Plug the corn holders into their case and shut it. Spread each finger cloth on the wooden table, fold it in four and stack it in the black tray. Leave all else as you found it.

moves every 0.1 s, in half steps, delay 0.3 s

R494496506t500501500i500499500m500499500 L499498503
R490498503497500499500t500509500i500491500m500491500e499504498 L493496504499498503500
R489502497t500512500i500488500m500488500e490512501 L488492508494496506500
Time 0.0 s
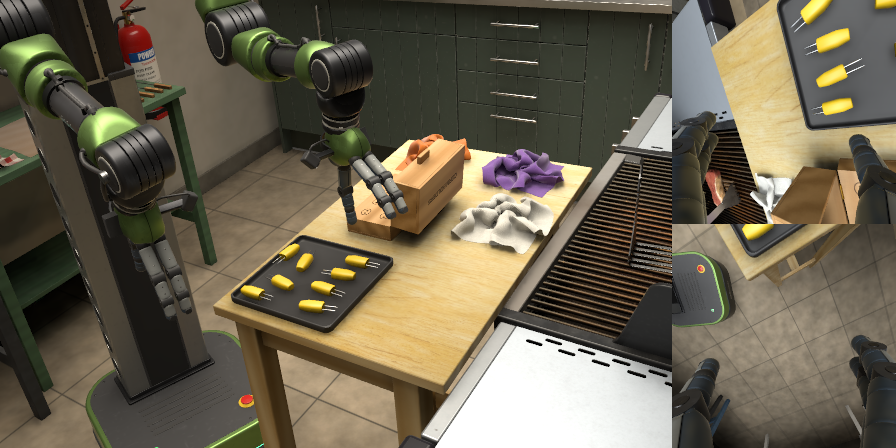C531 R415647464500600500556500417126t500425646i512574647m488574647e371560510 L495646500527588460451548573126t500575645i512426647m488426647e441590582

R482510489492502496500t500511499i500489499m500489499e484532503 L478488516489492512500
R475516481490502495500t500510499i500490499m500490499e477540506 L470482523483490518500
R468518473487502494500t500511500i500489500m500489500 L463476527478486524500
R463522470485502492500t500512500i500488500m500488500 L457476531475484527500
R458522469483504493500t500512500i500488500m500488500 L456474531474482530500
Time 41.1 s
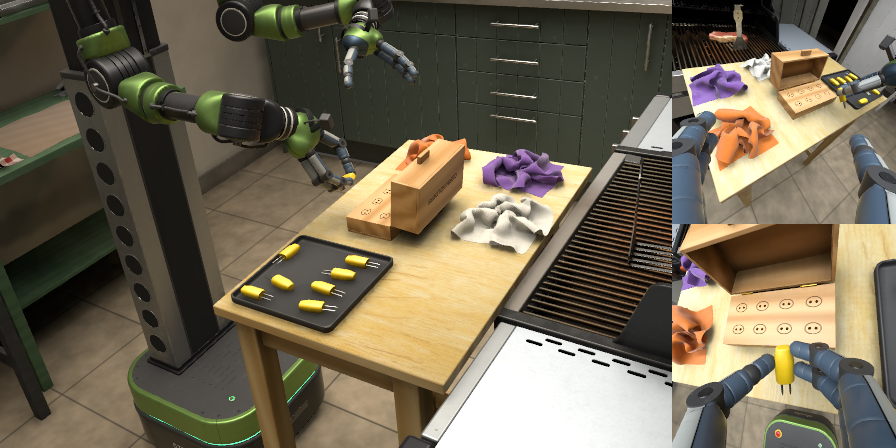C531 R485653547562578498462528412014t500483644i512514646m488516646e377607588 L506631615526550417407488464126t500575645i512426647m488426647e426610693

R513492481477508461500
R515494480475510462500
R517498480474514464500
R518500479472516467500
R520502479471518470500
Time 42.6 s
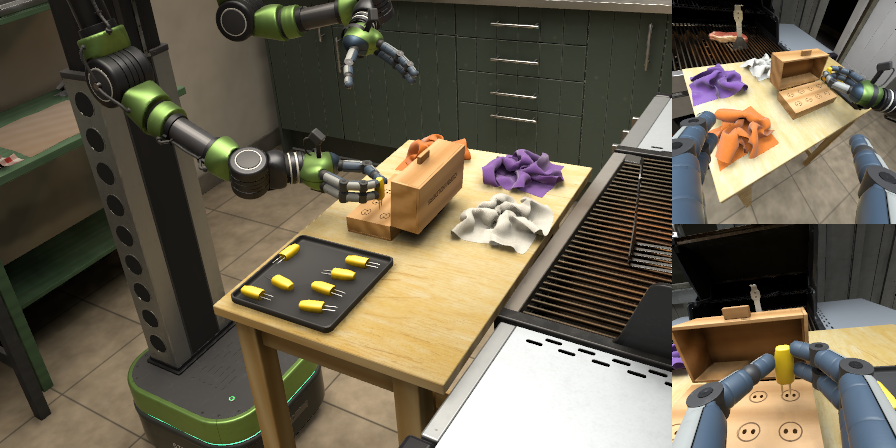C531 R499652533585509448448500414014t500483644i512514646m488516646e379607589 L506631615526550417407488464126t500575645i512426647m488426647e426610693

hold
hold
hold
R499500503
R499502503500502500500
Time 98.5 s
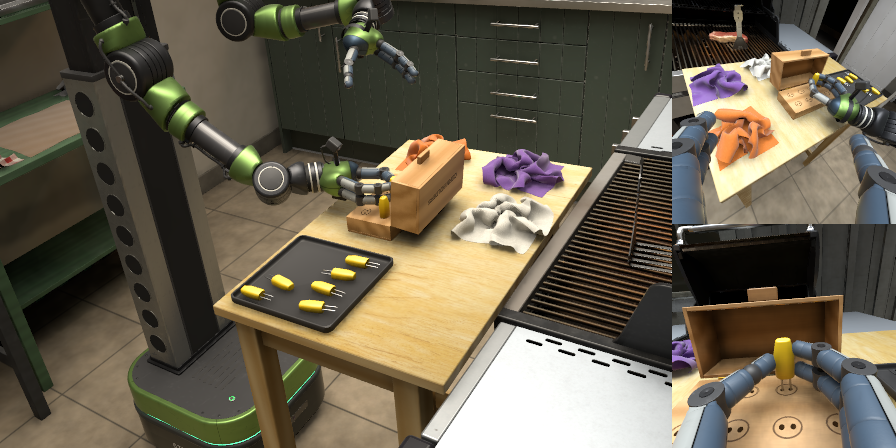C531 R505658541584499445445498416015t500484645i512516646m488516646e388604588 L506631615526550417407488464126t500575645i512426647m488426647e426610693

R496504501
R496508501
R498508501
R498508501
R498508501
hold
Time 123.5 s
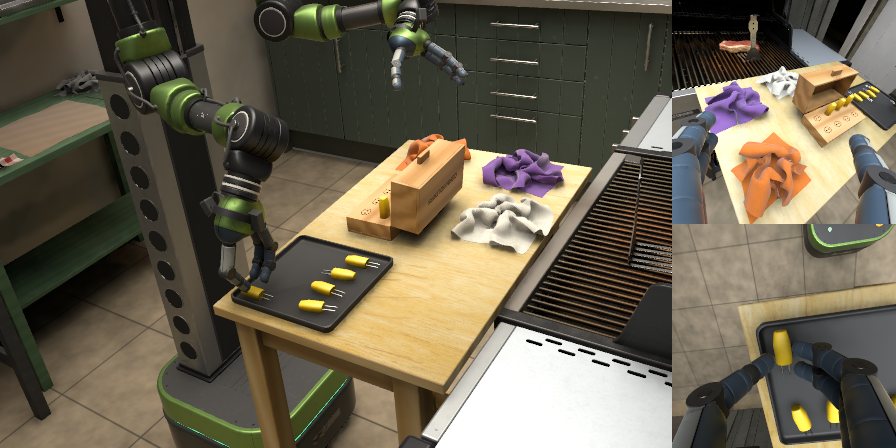C531 R444665488500600500558500582018t500482645i512517647m488517647e401606571 L531631604526550417407488464126t500575645i512426647m488426647e451610683

R499508503
R501506502
R501504504i500501500m500501500
R504502505
R504500507
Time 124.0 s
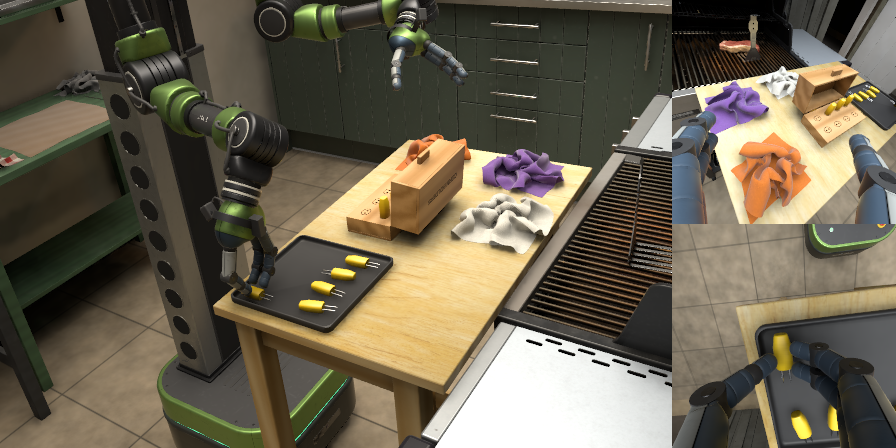C531 R444667488500600500557500582013t500484645i512515647m488515647e401606571 L531631604526550417407488464126t500575645i512426647m488426647e451610683

R505500509
R506498511
R508498510
R508498510
R506498511
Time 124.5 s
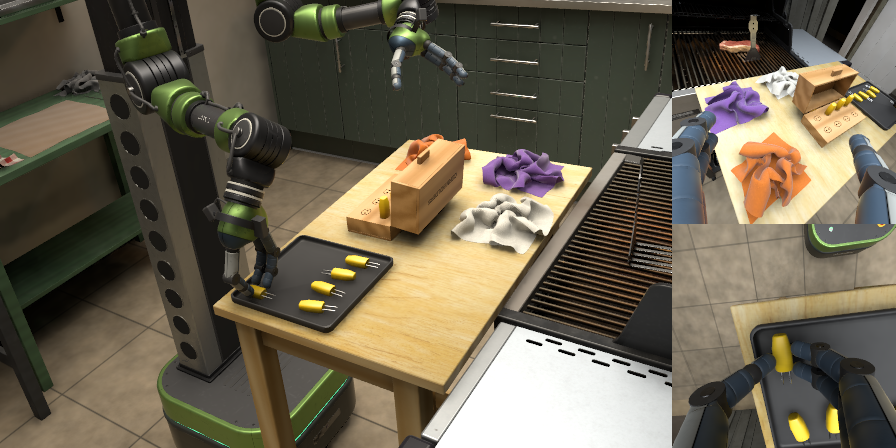C531 R445668489500600500557500582015t500483646i512515647m488516647e401606571 L531631604526550417407488464126t500575645i512426647m488426647e451610683

R506498511
hold
hold
hold
hold
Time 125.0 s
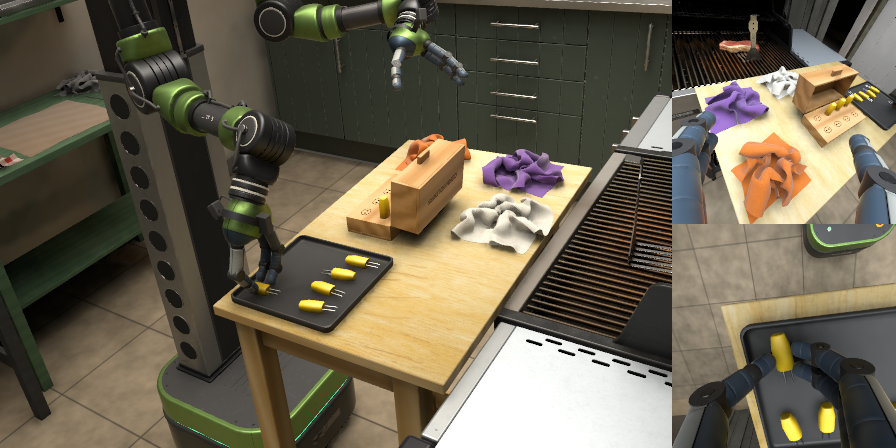C531 R447668491500600500557500582015t500483646i512515647m488516647e401606572 L531631604526550417407488464126t500575645i512426647m488426647e451610683

hold
R498500501499498498500t500497500i500503500m500503500
R498500501499496498500t500494500i500506500m500506500
R496498501500492500500
R496496501500488500500
R496496501500486500500
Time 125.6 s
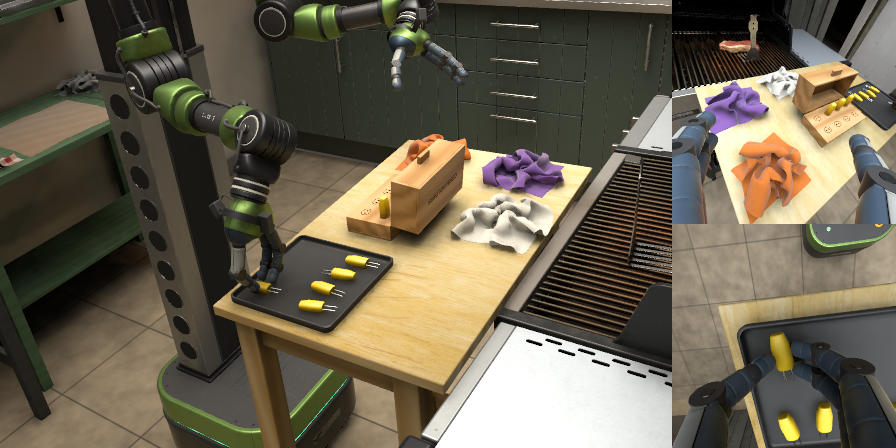C531 R447668491500600500557500582016t500483646i512516647m488516647e401606572 L531631604526550417407488464126t500575645i512426647m488426647e451610683

R496498501500484500500
R496498501500486500500
R498498501500488500500
hold
R499498503
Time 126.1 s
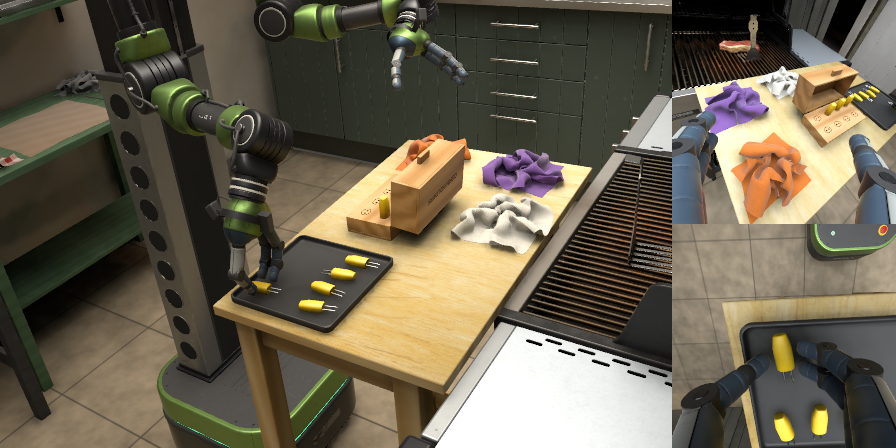C531 R446668491500600500549500587027t500478646i512521647m488521647e400607573 L531631604526550417407488464126t500575645i512426647m488426647e451610683

hold
hold
R498506501500496500500
R497512499500494500500
R497512499
R498510501
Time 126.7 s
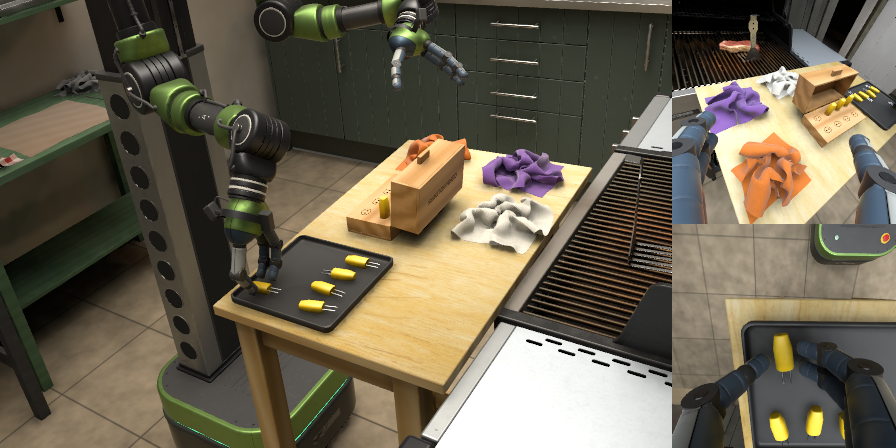C531 R446668492500600500545500589027t500478646i512521647m488522647e399607574 L531631604526550417407488464126t500575645i512426647m488426647e451610683

R498506501499498498500
R498506501
hold
hold
hold
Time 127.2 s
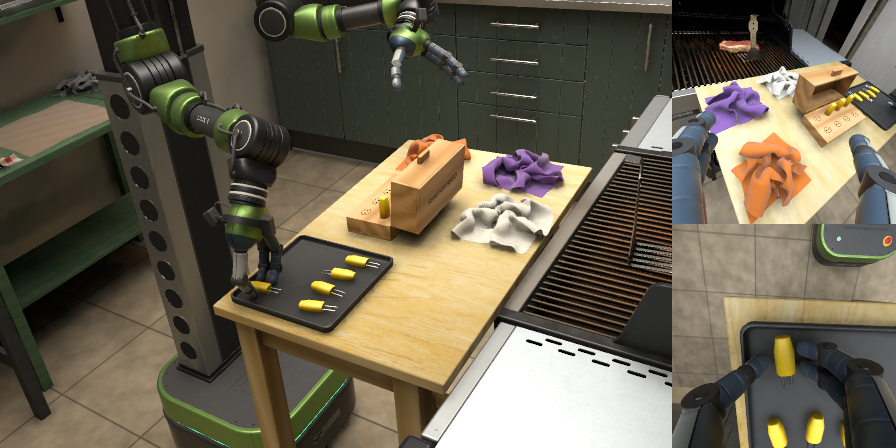C531 R446670491500600500543500590027t500478646i512521647m488522647e399607574 L531631604526550417407488464126t500575645i512426647m488426647e451610683

Rt500505500i500494500m500494500
hold
Rt500505500m500494500
Rt500505500i500494500m500494500
Rt500501500i500499500m500499500
Rt500505498i500496498m500497498
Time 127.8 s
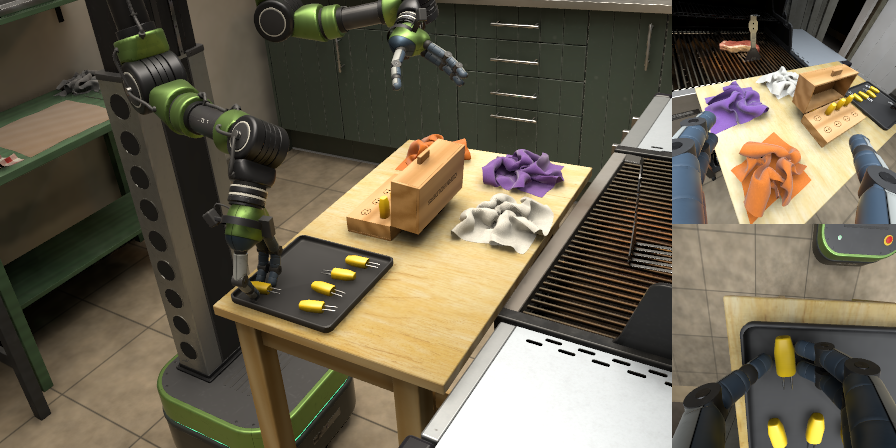C531 R446670491500600500543500591020t500481646i512518647m488518647e399607574 L531631604526550417407488464126t500575645i512426647m488426647e451610683

Rt500509496i500494497m500494497
R499502503t500512495i500492496m500491496
Rt500510496i500492497
hold
hold
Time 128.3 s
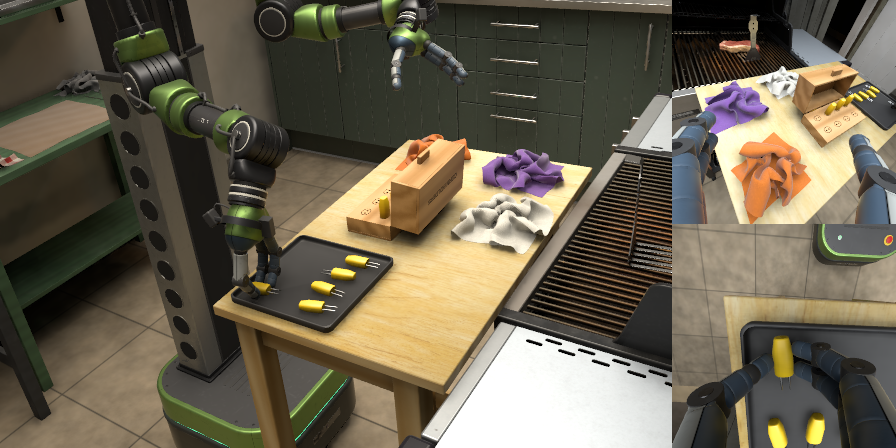C531 R446670491500600500542500591016t500483645i512516647m488516647e399607574 L531631604526550417407488464126t500575645i512426647m488426647e451610683

hold
R499484503
R499470503
R498458501504504494500
R499456503513510487500
R499460504521516480500
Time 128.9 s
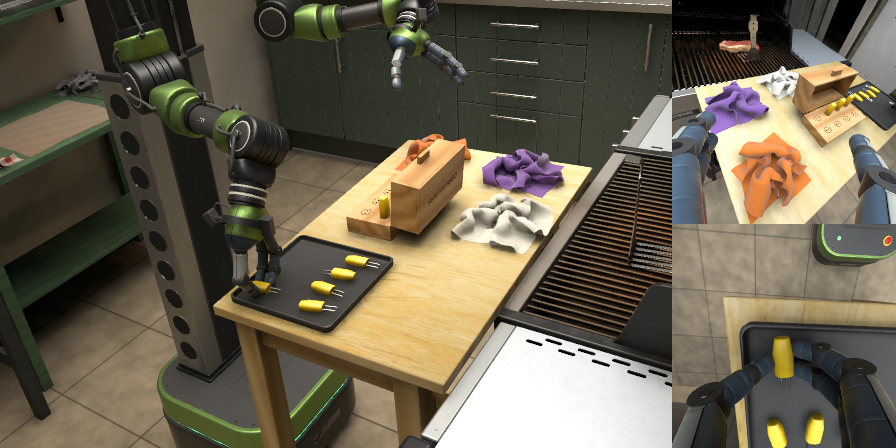C531 R446670491500600500543499590015t500483645i512516646m488515646e399607574 L531631604526550417407488464126t500575645i512426647m488426647e451610683

R502464508524518477500
R502474506519514481500
hold
hold
R501498502502500499500
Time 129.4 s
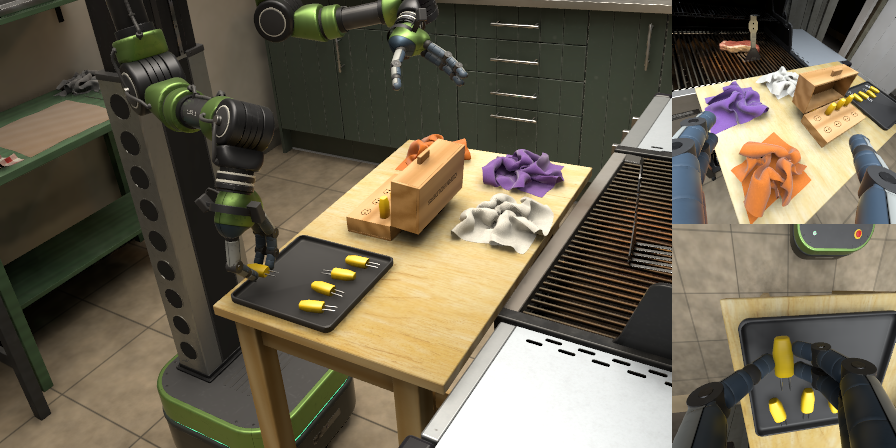C531 R447662492511599511549485586015t500483645i512516646m488515646e399606572 L531631604526550417407488464126t500575645i512426647m488426647e451610683

hold
R499498503
R500494506505504496500
R504484513515512487500
R511478520524520477500
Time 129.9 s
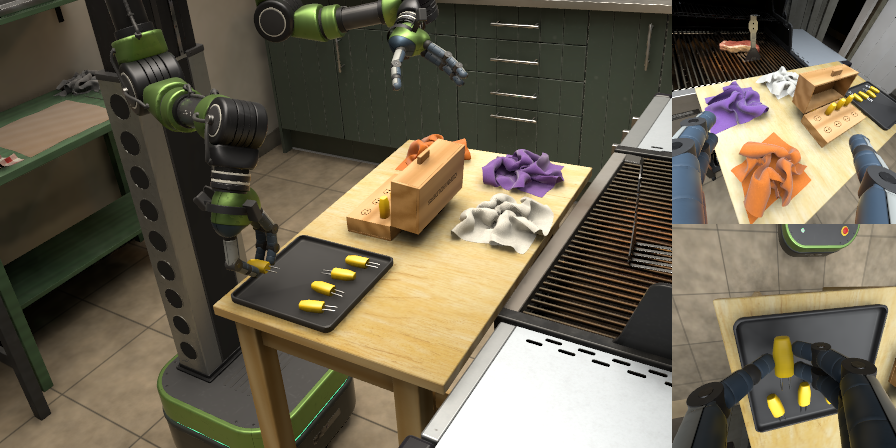C531 R447661492515598514550481584015t500483645i512516646m488515646e399606571 L531631604526550417407488464126t500575645i512426647m488426647e451610683

R515474527531522473500
R519474532533524472500
R521474537533524472500
R524476541534526474500
R525478544534526474500
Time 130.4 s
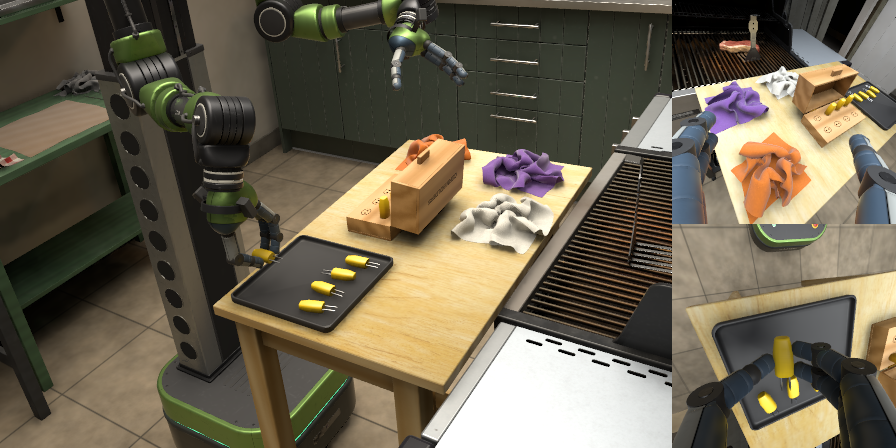C531 R450657497530592526556461573015t500483645i512516646m488515646e398606569 L531631604526550417407488464126t500575645i512426647m488426647e451610683

R528480548534526474500
R531482549534526474500
R531484551534526476500
R534484552534528476500
R535486556534528476500
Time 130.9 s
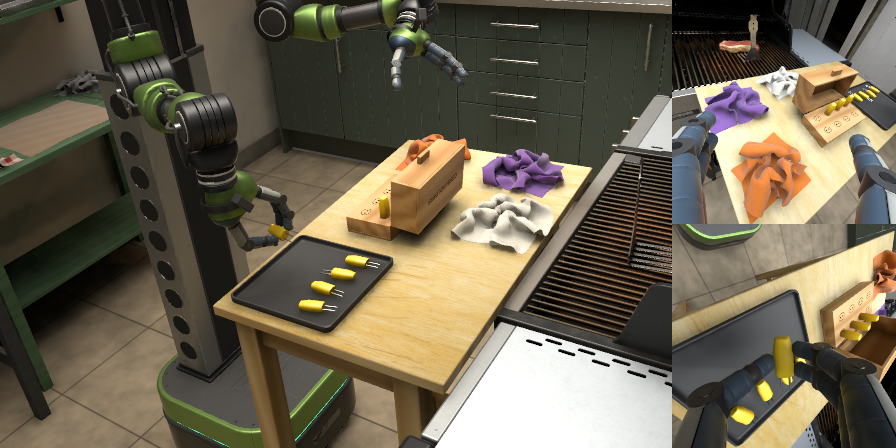C531 R456653505550578537558438552015t500483645i512516646m488515646e397606569 L531631604526550417407488464126t500575645i512426647m488426647e451610683

R537488555535528478500
R538490557535528478500
R540488558535528478500
R540490558535528478500
R540492558536528480500
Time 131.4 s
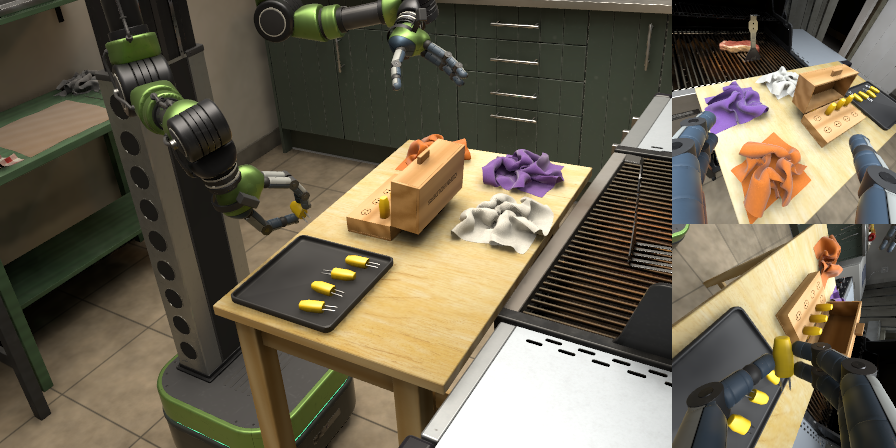C531 R464650516570558542554419523015t500483645i512516646m488515646e394607572 L531631604526550417407488464126t500575645i512426647m488426647e451610683

R540494558536528480500
R541494560537528479500
R543496560537528479500
R543496560536528482500
R544498557536528482500
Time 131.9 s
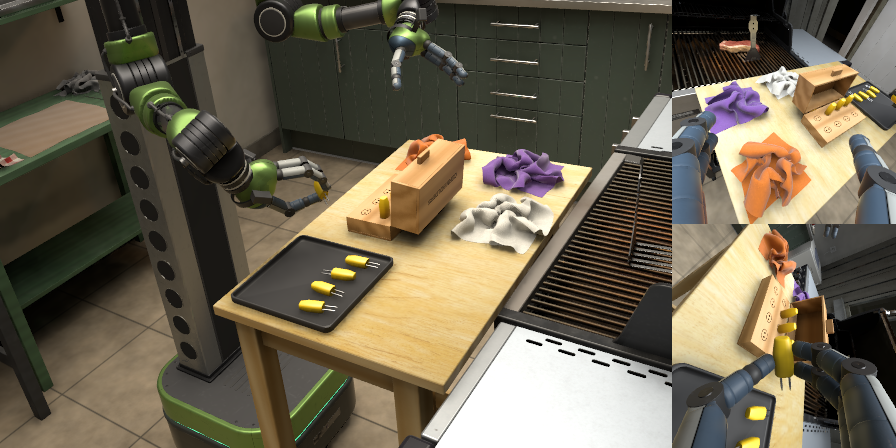C531 R473648528585536538543410491015t500483645i512516646m488515646e391609579 L531631604526550417407488464126t500575645i512426647m488426647e451610683

R544498557537528484500
R543500555537530484500
R543500555537530484500
R543502553537530484500
R544502551537528486500
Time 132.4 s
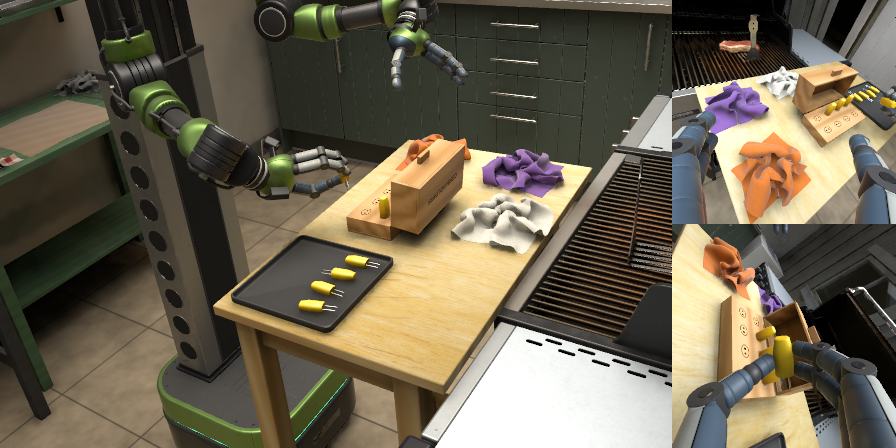C531 R484647540596515524524413457015t500483645i512516646m488515646e386610589 L531631604526550417407488464126t500575645i512426647m488426647e451610683

R543504549537528486500
R543504547537528486500
R542506545537530486500
R543506543538530488500
R542506539538528488500
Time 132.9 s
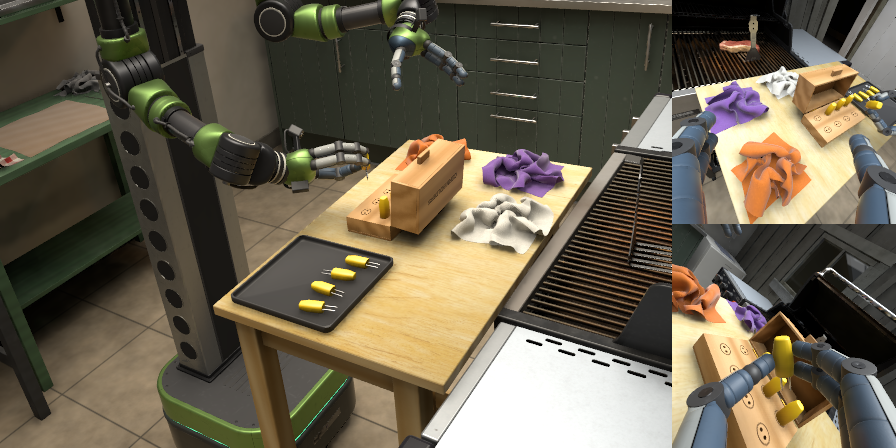C531 R493647549600501507506425435015t500483645i512516646m488515646e382610594 L531631604526550417407488464126t500575645i512426647m488426647e451610683

R541508535538528488500
R540508531538528488500
R538510527539528489500
R537510522539528489500
R535512518539528489500
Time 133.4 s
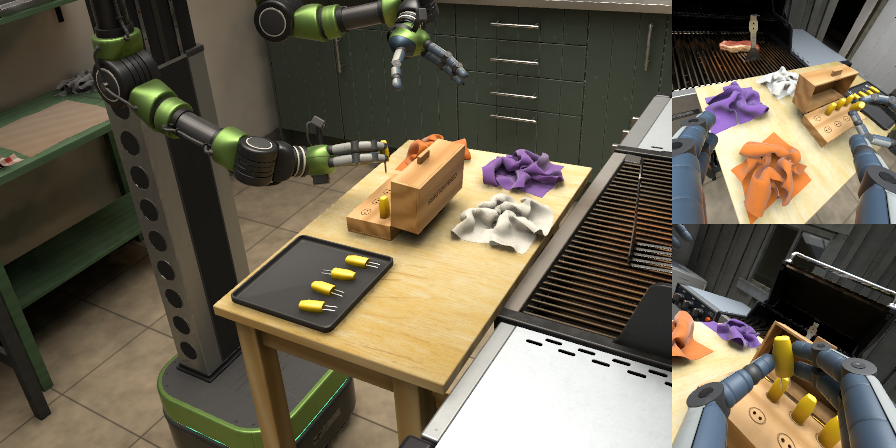C531 R503648557599493485484446417015t500483645i512516646m488515646e379610596 L531631604526550417407488464126t500575645i512426647m488426647e451610683

R533512512539528489500
R532512508539528491500
R530514503539528491500
R527514498537526492500
R523516493534524493500
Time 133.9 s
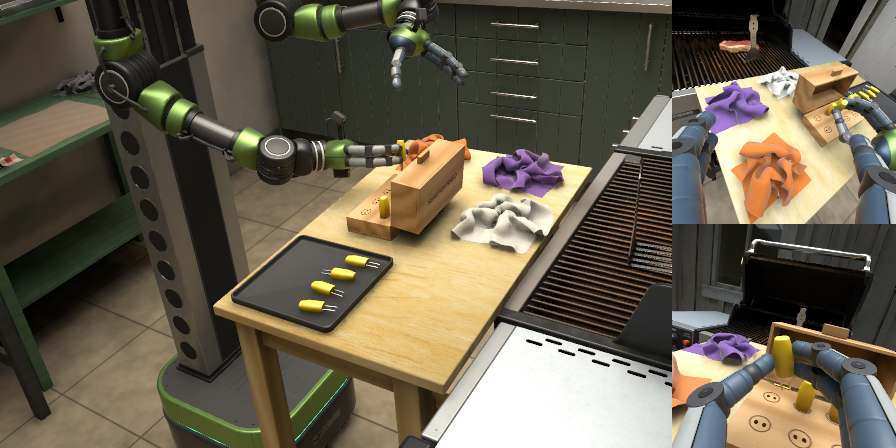C531 R511651560592493461461475411015t500483645i512516646m488515646e381610593 L531631604526550417407488464126t500575645i512426647m488426647e451610683

R518512492526520496500
R510514492518514498500
R505516496
R499516498
hold
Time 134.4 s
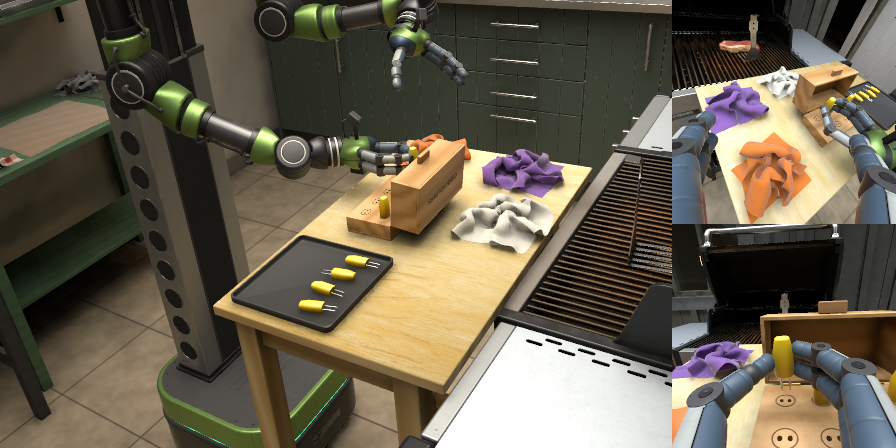C531 R516654559584500446446496416015t500483645i512516646m488515646e387610592 L531631604526550417407488464126t500575645i512426647m488426647e451610683

hold
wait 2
R499500503
R499504503
hold
R499504503
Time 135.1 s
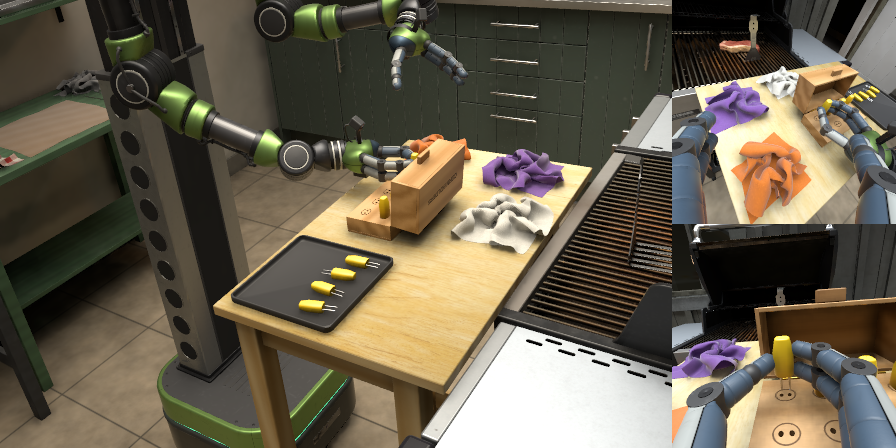C531 R516656558584501445445498416015t500483645i512516646m488515646e388610591 L531631604526550417407488464126t500575645i512426647m488426647e451610683

hold
hold
R498500501
hold
hold
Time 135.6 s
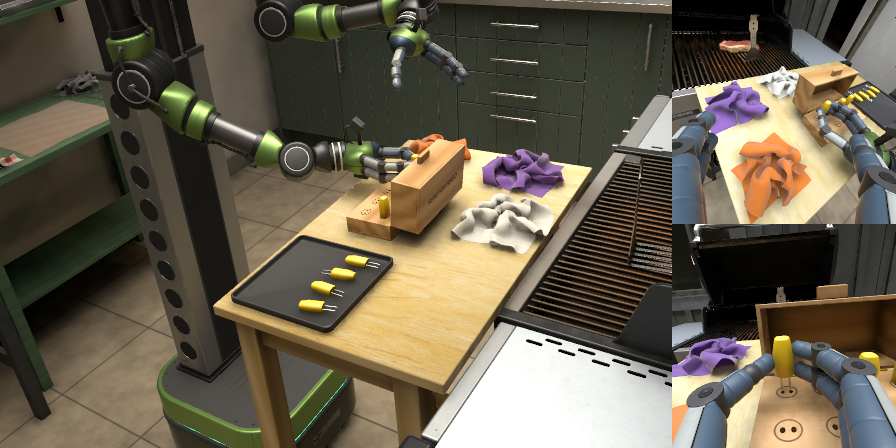C531 R516657559584501445445498416015t500483645i512516646m488515646e389610591 L531631604526550417407488464126t500575645i512426647m488426647e451610683

hold
R496500499
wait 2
R498500501
R498502501
R498502501
R498504501
hold
R498504501
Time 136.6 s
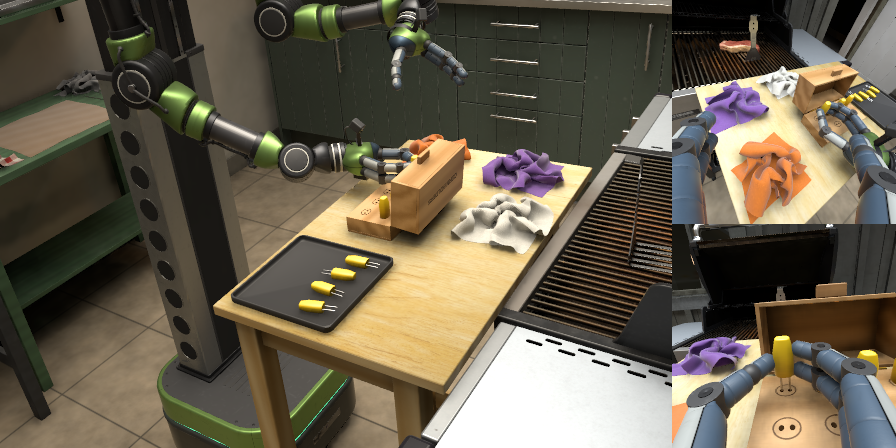C531 R516658559584501445445498416015t500483645i512516646m488515646e389610591 L531631604526550417407488464126t500575645i512426647m488426647e451610683

R498506501
R498508501
R498510501
R497510499
R497508499
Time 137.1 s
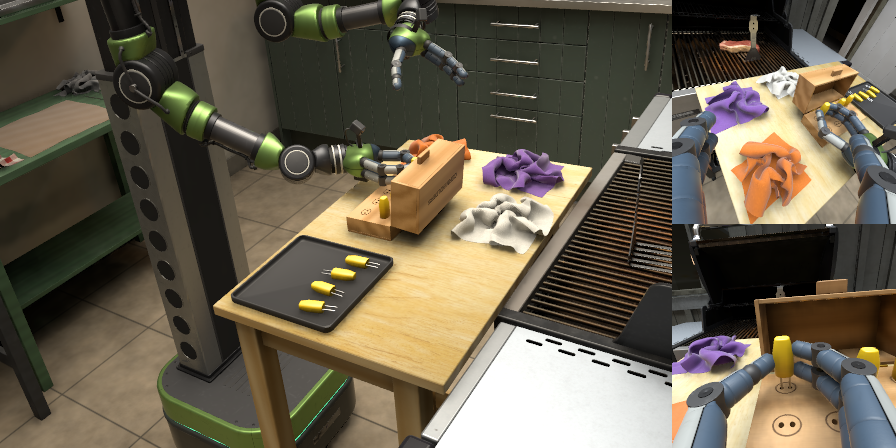C531 R516659559584501445445498416015t500483645i512516646m488515646e390610591 L531631604526550417407488464126t500575645i512426647m488426647e451610683

hold
R498502501
hold
hold
hold
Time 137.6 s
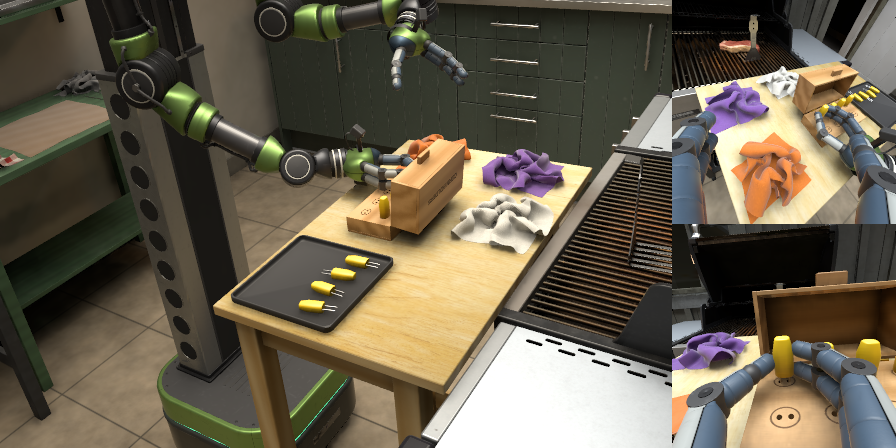C531 R516661558584501445445498416015t500483645i512516646m488515646e392610590 L531631604526550417407488464126t500575645i512426647m488426647e451610683

Rt500505499i500496499m500496499
Rt500501500i500499500m500499500
Rt500498500i500501500m500501500
Rt500497500i500503500m500503500
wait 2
Rm500502500
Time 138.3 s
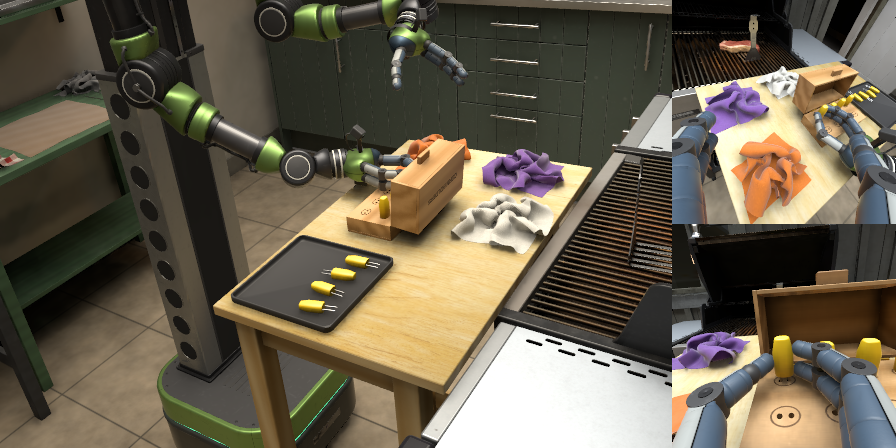C531 R516661558584501445445498416017t500482645i512517647m488516647e392610590 L531631604526550417407488464126t500575645i512426647m488426647e451610683

Ri500501500
hold
hold
hold
R488498508
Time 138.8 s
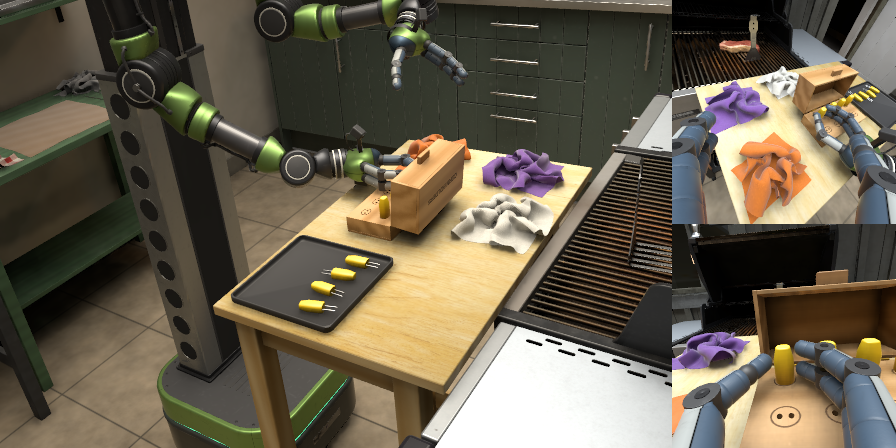C531 R516661558584501445445498416022t500480645i512519647m488519647e392610590 L531631604526550417407488464126t500575645i512426647m488426647e451610683

R477496514
R469492521
R463486523
R461482521496496499500t500499500
R462482519492492501500i500501500
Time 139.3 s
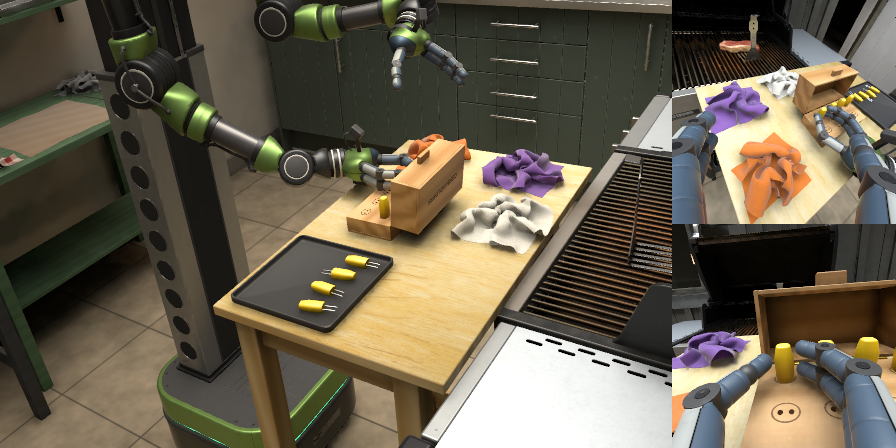C531 R515661559584501445445498416023t500480645i512520647m488520647e390610591 L531631604526550417407488464126t500575645i512426647m488426647e451610683

R473486513492492501500
R485490507
hold
hold
hold
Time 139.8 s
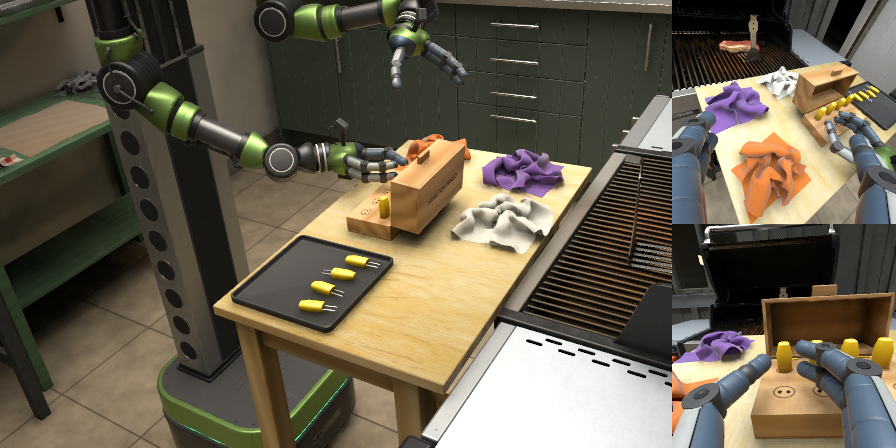C531 R508658564585499448448495415024t500479645i512520647m488520647e380610593 L531631604526550417407488464126t500575645i512426647m488426647e451610683

hold
R489494497486490502500
R481490494475480506500
R475488487467474509500
R474490483463470510500
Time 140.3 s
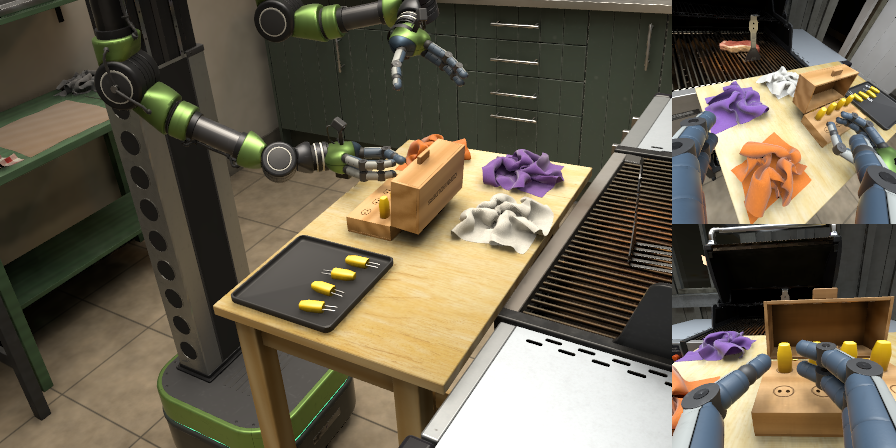C531 R508657564586499448448494415024t500479645i512520647m488520647e380610593 L531631604526550417407488464126t500575645i512426647m488426647e451610683

R472490478463470510500
R470490474462468512500
R471490470462468512500
R470492466463470514500
R470492461465470514500
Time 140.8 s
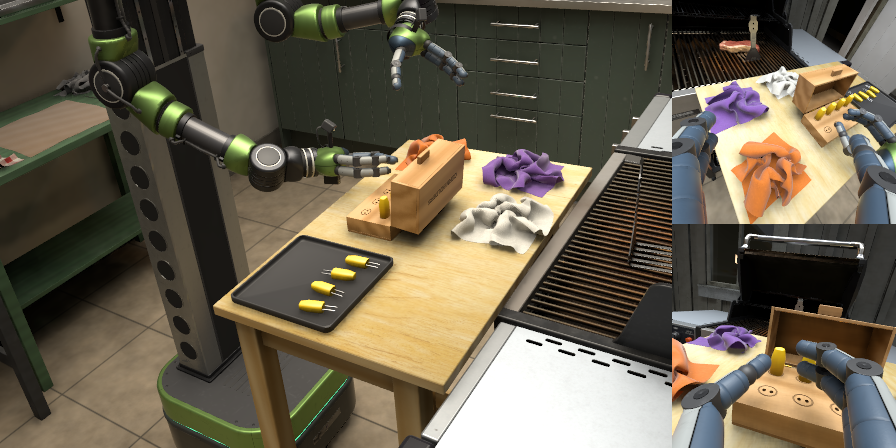C531 R504655561593494465465473411024t500479645i512520647m488520647e377610595 L531631604526550417407488464126t500575645i512426647m488426647e451610683

R469492457465470514500
R470492455465468514500
R471494451463470514500
R470494449463470514500
R470494447465470514500
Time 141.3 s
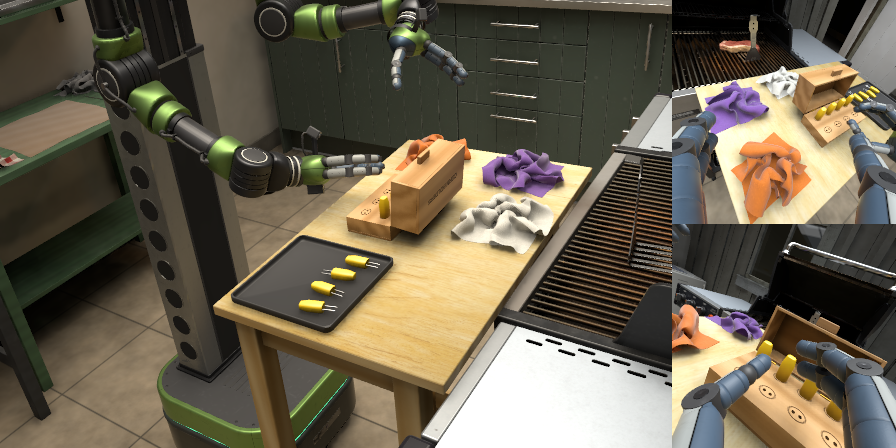C531 R498653555599497488488447416024t500479645i512520647m488520647e379610596 L531631604526550417407488464126t500575645i512426647m488426647e451610683

R470492447465468516500
R471492444465468516500
R472492442463468516500
R474494441464470518500
R474496441466470518500
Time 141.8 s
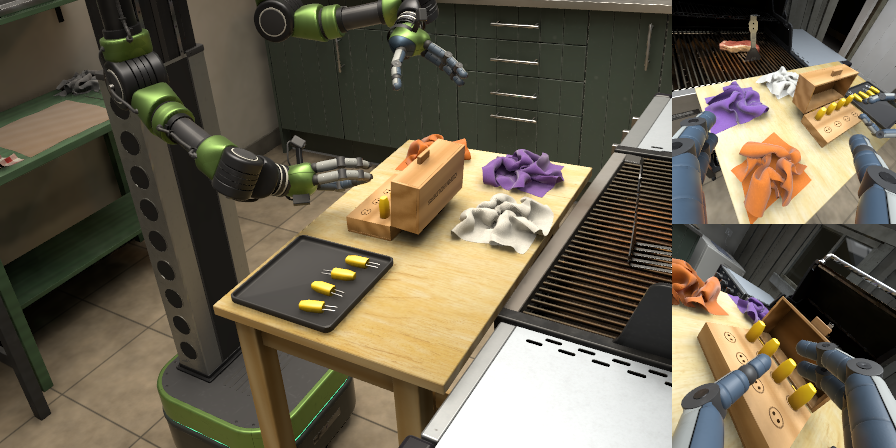C531 R491652544599508513514426435024t500479645i512520647m488520647e387610588 L531631604526550417407488464126t500575645i512426647m488426647e451610683

R474496441466470518500
R476496440466470519500
R476496439464470520500
R476498439464470520500
R476498440465470522500
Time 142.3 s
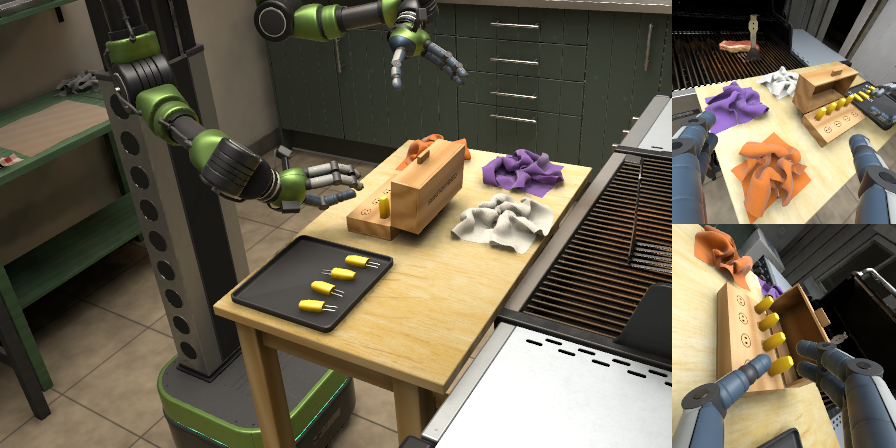C531 R486652533593523528534416458024t500479645i512520647m488520647e392609580 L531631604526550417407488464126t500575645i512426647m488426647e451610683

R478500440467470521500
R479500442467470521500
R479502442466470524500
R481502443466472524500
R481504443466472524500
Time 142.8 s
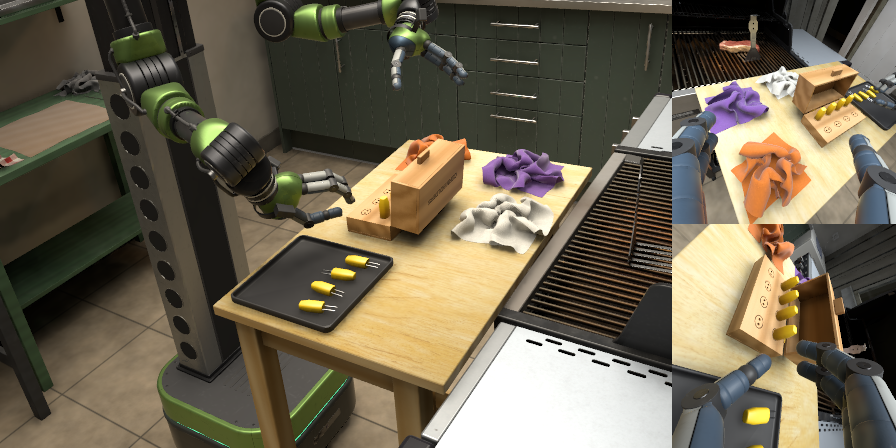C531 R481653519579547540554416491024t500479645i512520647m488520647e400605567 L531631604526550417407488464126t500575645i512426647m488426647e451610683

R484504446466472524500
R485506448466472526500
R486508450466472526500
R486508450466472526500
R487510454466474526500
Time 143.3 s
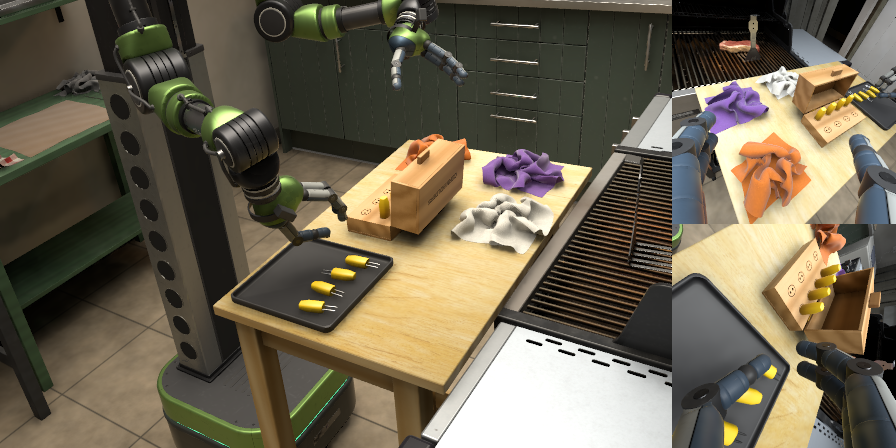C531 R477654508563566541565426520024t500479645i512520647m488520647e405602560 L531631604526550417407488464126t500575645i512426647m488426647e451610683

R489510455466474526500
R491514459467474528500
R494514464467474528500
R496518468465476528500
R499518471465476528500
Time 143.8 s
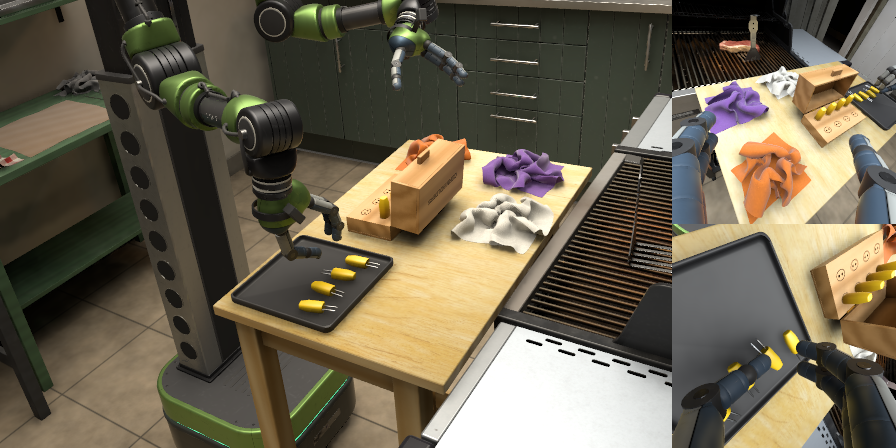C531 R474657497541585533569447549024t500479645i512520647m488520647e411598556 L531631604526550417407488464126t500575645i512426647m488426647e451610683

R500520475465476528500
R504520480467476528500
R504522486471478526500
R503520491474482523500
R504516494479486520500
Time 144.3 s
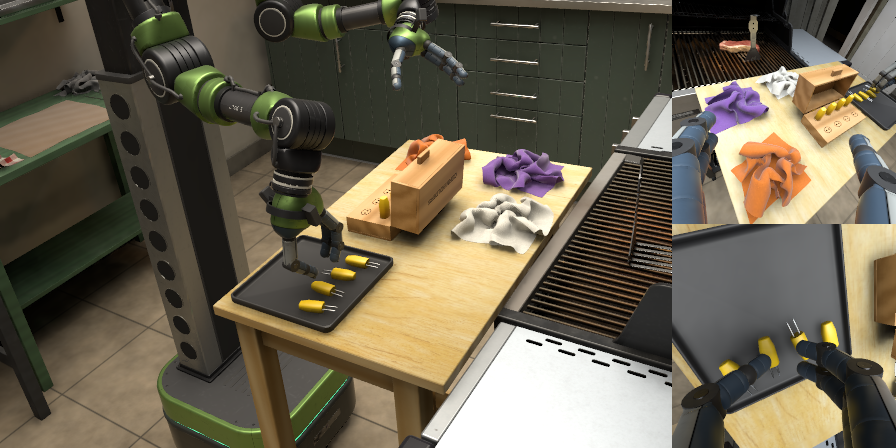C531 R473661489518597517566475571024t500479645i512520647m488520647e416597556 L531631604526550417407488464126t500575645i512426647m488426647e450610683

hold
hold
hold
R499500503498500501500
hold
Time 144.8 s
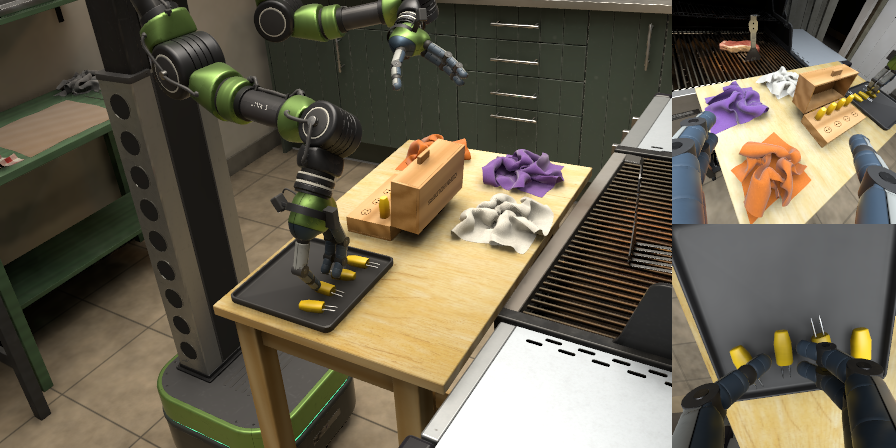C531 R473666486501600501559498581024t500479645i512520647m488520647e421596558 L531631604526550417407488464126t500575645i512426647m488426647e450610683

hold
hold
R498506501
R496512501
R496518499
